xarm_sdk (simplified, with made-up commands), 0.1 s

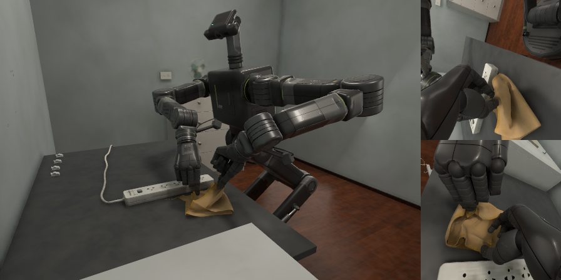R 394 329 781, -10 6 -99, 41 91 2, 15, tips 15 25 124, 15 68 125, 7 44 74, -10 40 66, -21 39 59. L 347 383 810, 46 -21 -86, 38 92 -2, 0, tips 15 -39 124, 17 -53 125, 7 -45 62, -11 -43 56, -22 -42 51. Camera 676 952 1118, -45 -85 -26, -89 46 0
right.set_servo_cartesian([393.9, 328.7, 780.9, 178.9, -6.6, 156.1])
right.set_gripper_position(137)
right.move_thumb(14.9, 25.5, 124.3)
right.move_index(15.4, 68.1, 125.2)
right.move_middle(6.6, 43.8, 74.1)
right.move_ring(-9.8, 40.0, 65.8)
right.move_little(-21.5, 39.2, 59.3)
left.set_servo_cartesian([347.1, 383.3, 810.2, -178.7, 30.1, 158.0])
left.set_gripper_position(0)
left.move_thumb(15.4, -38.9, 123.6)
left.move_index(16.9, -52.9, 125.1)
left.move_middle(6.5, -45.1, 62.5)
left.move_ring(-10.5, -42.6, 55.9)
left.move_little(-21.9, -41.8, 51.1)

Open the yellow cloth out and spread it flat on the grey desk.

right.set_servo_cartesian([395.9, 330.2, 775.5, 178.8, -7.6, 156.1])
right.set_gripper_position(139)
right.move_thumb(15.1, 25.8, 124.3)
right.move_index(15.2, 68.7, 125.7)
right.move_middle(6.6, 43.4, 73.8)
right.move_ring(-9.9, 39.9, 65.8)
right.move_little(-21.3, 39.3, 59.4)
left.set_servo_cartesian([347.0, 383.3, 810.3, -178.7, 30.1, 158.0])
left.move_thumb(18.2, -65.9, 111.0)
left.move_index(21.5, -25.9, 110.9)
left.move_middle(6.5, -45.1, 62.8)
left.move_ring(-10.6, -42.4, 55.9)
left.move_little(-21.4, -41.7, 51.3)
